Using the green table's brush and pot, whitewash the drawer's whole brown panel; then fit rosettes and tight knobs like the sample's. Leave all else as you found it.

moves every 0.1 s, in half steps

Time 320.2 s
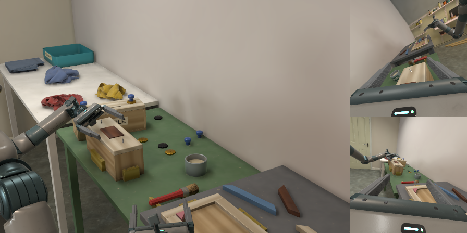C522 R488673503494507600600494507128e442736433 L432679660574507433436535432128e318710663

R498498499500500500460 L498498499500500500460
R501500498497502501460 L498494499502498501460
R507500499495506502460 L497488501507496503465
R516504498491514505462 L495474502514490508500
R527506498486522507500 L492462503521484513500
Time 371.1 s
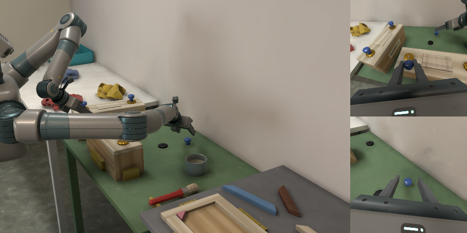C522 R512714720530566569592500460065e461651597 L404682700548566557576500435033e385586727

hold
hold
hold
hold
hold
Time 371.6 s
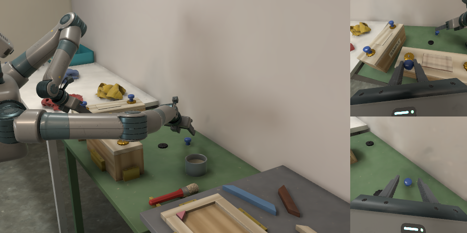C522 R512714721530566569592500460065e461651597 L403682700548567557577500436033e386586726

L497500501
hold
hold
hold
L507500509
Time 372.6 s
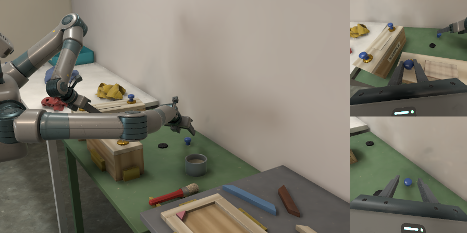C522 R512714721530566569592500460065e461651597 L411684709548567557577500436033e384588736

L528512536
L514516519
L503516508
L499516502
L498512499
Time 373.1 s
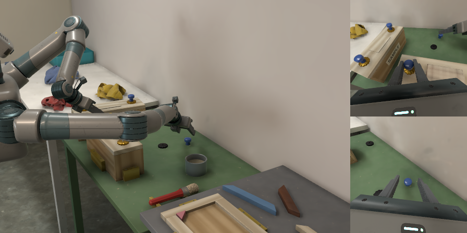C522 R512714720530566569592500460065e461651597 L414687712548566557577500436033e385591741

L498510499
L498506499
hold
hold
R501510509
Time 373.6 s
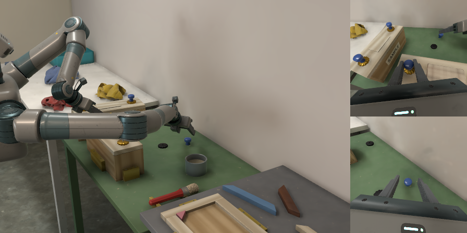C522 R512714721530566569592500460065e461651597 L414688712548566557577500436033e386592741

R506520516
R508536523
R510542524
R507546518
R504542510
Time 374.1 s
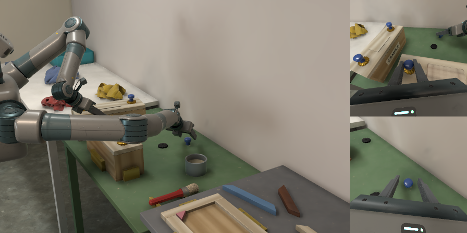C522 R514722725530566569592500460065e461656602 L414688712548566557577500436033e386592741

R501534503
R497524501
R497514501
hold
hold
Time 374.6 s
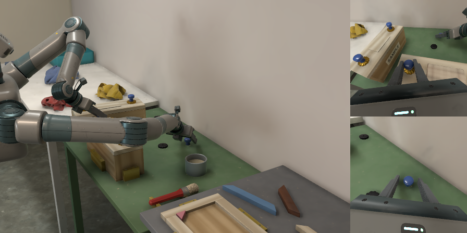C522 R514727725530566569592500460065e460660603 L414688712548566557577500436033e386592741

hold
R496498498500500500460 L498502499500500500527
R496498498500500500460
R498498499500500500460
R497496501500500500490 L497498501
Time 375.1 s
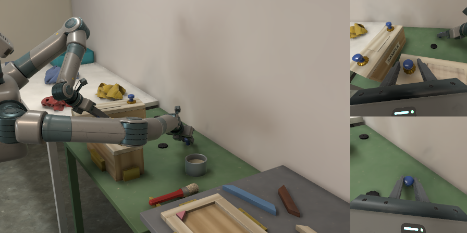C522 R514727725530566569592500460033e460660603 L415689712548566557577500436060e386593740

R497496501500500500490
R496490500500500500490 L497488501
R496482500 L497476501
R496468500 L497460501495498502500
R494456498 L496452500489496506500
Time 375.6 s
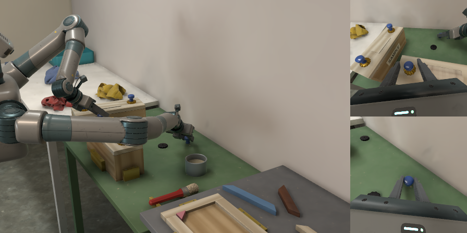C522 R514724725530566569592500460033e460658603 L415684712547568557577500436060e384590742

R488446493501496498500 L496458500480490511500
R481442483500492500500 L496470500472486514500
R472442473500490500500 L497486501468484519500
R463444465500488500500 L497496501465482520500
R457450458500490500500e499470445 L496502500465482522500
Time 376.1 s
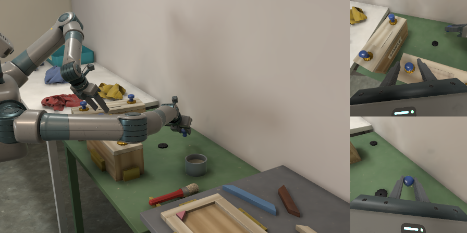C522 R510712720526566571594500465033e461652596 L414680712532583545584498445060e376589756

R453450456500490500500 L494502500464482519500
R452454454500490500500 L492502499464482519500
R450458453499490502500 L492502499464482519500
R451458451499492502500 L493502497464482519500
R451460451499492502500 L493500495464482519500
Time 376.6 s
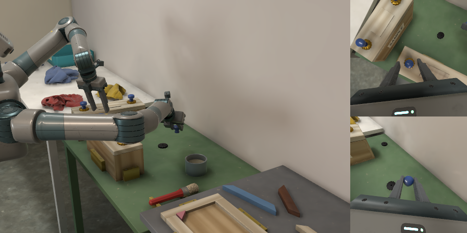C522 R500703710521566572596500471033e460646582 L413681712514596524591497458060e370597770

R451460451501494503500 L495500496464482519500
R450462449501494503500 L495502496464484518500
R450466449501494503500e485480444 L495512496470486515500
R451466447499494502500e483482443 L497522497476488511500e491542531
R448468448499494502500e482486445 L497534497
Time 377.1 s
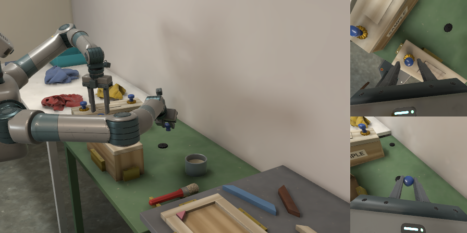C522 R490696699518566573597502475033e456642569 L413683711501600502595500468060e367606780

R449468446499494502500e480488444 L498538499
R449470446501494503500 L496536498497500501500
R449472446 L496526498500492500500
R449474446501496503500 L498514499500454500500
R447476445499496502500 L498504499500410500500e497480492
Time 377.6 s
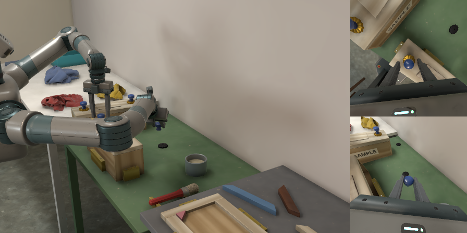C522 R480690687515566574598503478033e451640556 L413689710500600500598500483060e368610781

R447478445499496502500 L497500501500376500500
R447478445499496502500 L497498501500364500500e491460485
R447478445 L497498501500360500500
R447480445500496500500 L497498501501358498500e491456481
R448482443500496500500 L497498501501358498500
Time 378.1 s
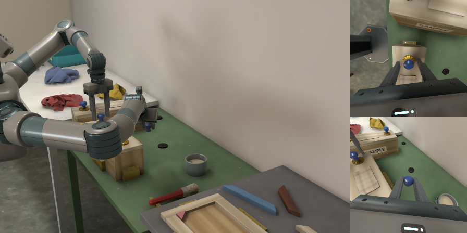C522 R469686675513566574598504480033e445639543 L413690710500600500567500574060e366602778

R448482443 L497498501500358500500e492456473
R448484443499496502500 L497498501500360500500
R448486443 L497498501500360500500e489452469
R448488443500496500500 L497498501500360500500
R448488443 L497498501500358500500e489450465
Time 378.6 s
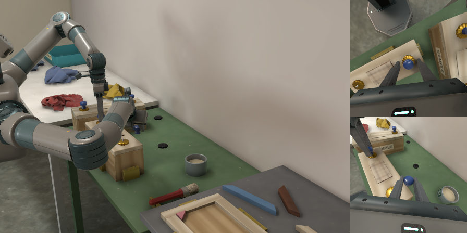C522 R459683662511566575598504483033e436641530 L413690710500600500470500595060e363591772

R448490443500496500500 L497498501500358500500
R448492443500496500500 L497498501500358500500e489446454
R448494443499496497500 L497498501501360498500
R448496443499496497500 L498498499501360498500
R450498444499496497500 L498498499501360498500e491446440
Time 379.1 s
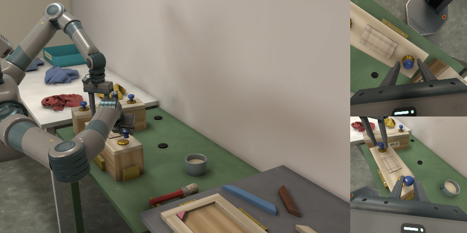C522 R448682650510566575599502485033e424644518 L413690710500600500402500522060e360580763

R453500447499496497500 L497498501500358500500
R461502458499496497500 L499498502500358500500e490446426
R473502471499496497500 L499498502500366500500
R485500485499498497500 L499498502501406498500
R492498494
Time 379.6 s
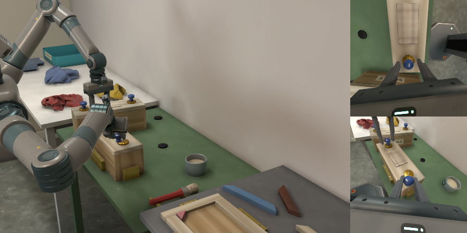C522 R442682642509566575599500487033e415647510 L413689710500600500423500436060e358569748

hold
hold
hold
L497498501500500500500
R499500508
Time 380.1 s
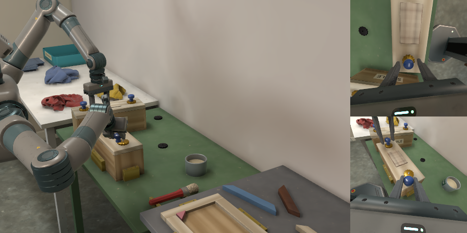C522 R442682642510566575599500487033e414647510 L413689710500600500425500434060e358568747

R500500520
R503504540
R505504561e560476549
R507508570
R507508570
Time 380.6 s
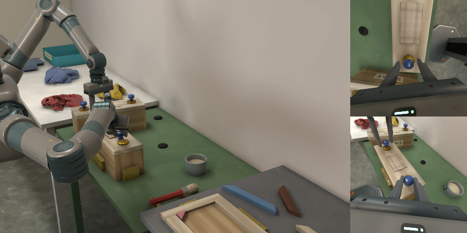C522 R443684652509566574599500487033e423644517 L413689711500600500425500434060e358568747

R505512556
R502514536
R499516517
R498516506
R497514501
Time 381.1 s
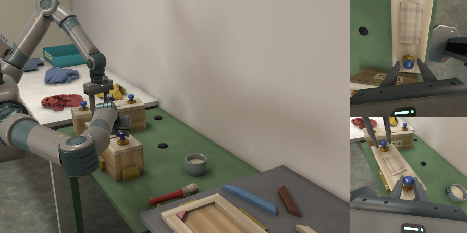C522 R444687658510566575599500487033e430643523 L413689710500600500425500434060e358568747

R497512501
hold
R497504501
hold
hold
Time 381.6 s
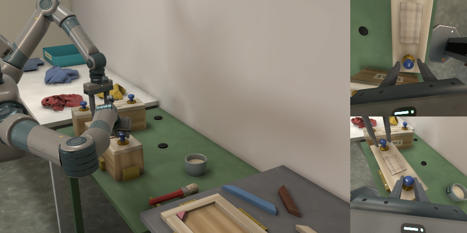C522 R444688658510566575599500487033e430643524 L413689710500600500425500434060e358568747

R497502501500500500527
hold
hold
hold
R496496500
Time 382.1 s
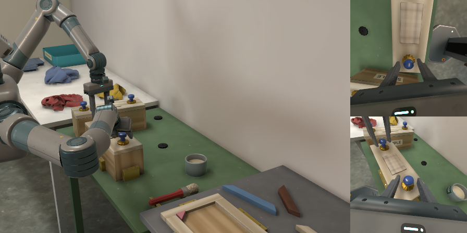C522 R444689658510566575599500487060e430643524 L413689710500600500425500434060e358568747

R496486500
R497474501498500499500
R499458502492498499500
R499450502485496500500
R497456503473492502500
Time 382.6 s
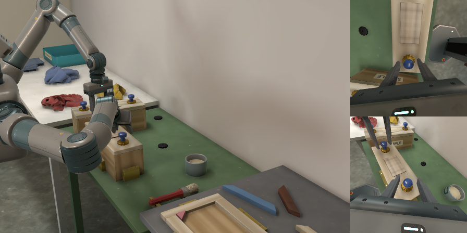C522 R444683658509570571599500488060e431640525 L413689710500600500425500434060e358568747

R495472502462490502500
R495486502456488501500e552434578
R494496500454488502500
R494500498452486501500
R495500496452486499500
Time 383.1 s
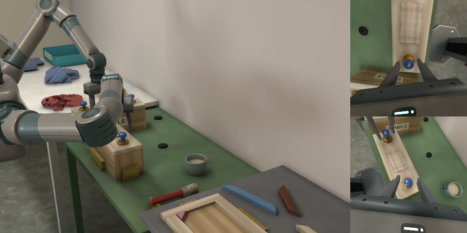C522 R444680658502589546600499498060e441628541 L413689711500600500425500434060e358568747

R496498494452488499500
R498498495452488499500
R498498495452488499500
R498502495452490499500e525446606
R497508497459492500500
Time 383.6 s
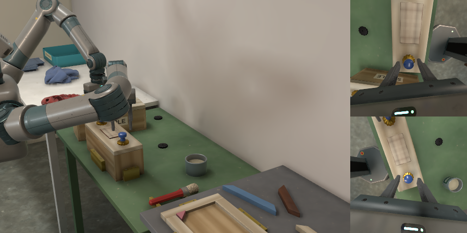C522 R444681657499599513600500507060e448616561 L413690711500600500425500434060e358568747

R497520497466494499500
R499532497479496498500
R497540497
R498536499496498498500
R496528498498492499500
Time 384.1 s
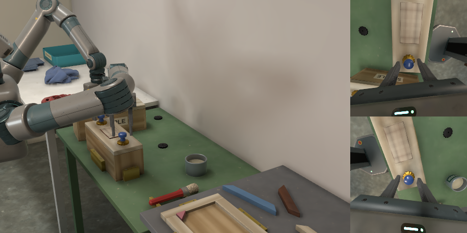C522 R444688656500600500600500510060e451614572 L413689710500600500425500434060e358568747

R497514501500456500500
R497506501500416500500e508520501
R497500501500384500500
R497498501500372500500
R498498499500368500500e508524501
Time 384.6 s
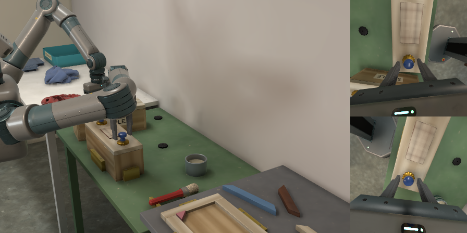C522 R444689656500600500571500570060e453619572 L413689711500600500425500434060e358568747

R498498499500368500500
R497498501500368500500
R497498501500368500500e508524508
R497498501500368500500
R497498501500368500500
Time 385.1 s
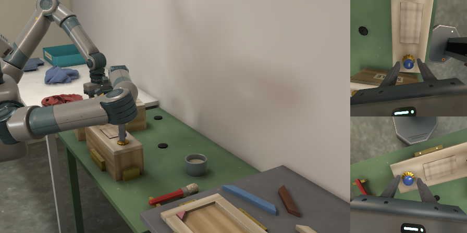C522 R444689656499600500481500598060e454624572 L413690711500600500425500434060e358568747

R497498501501368498500e506520507
R497498501501368498500
R498498499501368498500
R498498499498368499500e507522505
R497500501498368499500
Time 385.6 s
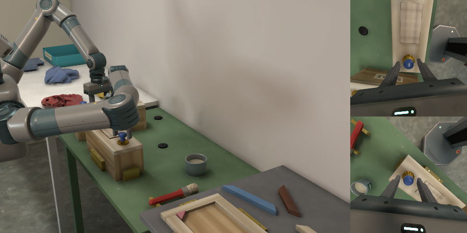C522 R444689656500600500408500539060e455628572 L413689710500600500425500434060e358568747

R497498501498374499500e506516507
R496498500500412500500
R497498501500454500500
hold
R497498501
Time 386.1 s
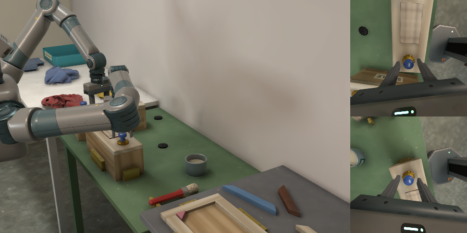C522 R444689656500600500400500491060e456630573 L413689710500600500425500434060e358568747

hold
hold
R498498499500500500460 L497498501500500500460
R498498499500500500460 L497498501500500500460
R498498499500500500460 L497498501500500500460
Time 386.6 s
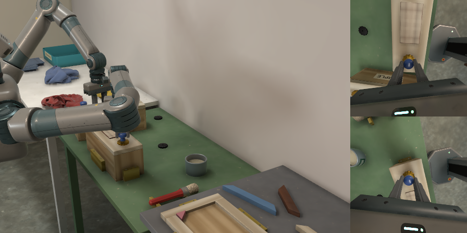C522 R444689656500600500400500491033e456631573 L413689711500600500425500434033e358568747

R497498501500500500466 L498498499498500499490
L498498499498500499490
L498498499500500500490
R497498501501510498500 L498500499500510500500
R498500499501528498500 L498500499500528500500
